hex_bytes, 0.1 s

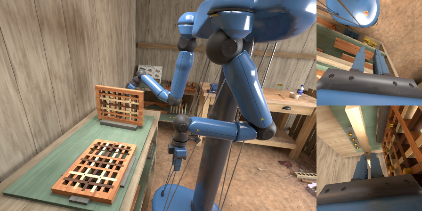R -235 424 1180, -55 83 8, -13 2 -99, 13. L 114 530 561, 0 100 0, 11 0 -99, 24. Base. Camera 1472, 2 38 92, 100 -6 0

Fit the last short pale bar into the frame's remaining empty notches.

76285A7118197E37F4FFF800800800800800800BEE800800800
